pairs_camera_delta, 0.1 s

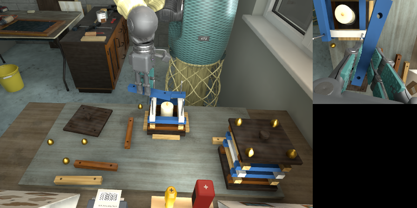R -40 -60 700, 0 75 66, -33 63 -71, 21. Base. Camera 1514, 0 -74 -67

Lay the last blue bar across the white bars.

position x=+48 y=-13 z=+8 rotation rx=+0.3 ry=-6.4 rz=-6.3 grip=-21 | base forward=+0 left=+0 turn_left=+0.0
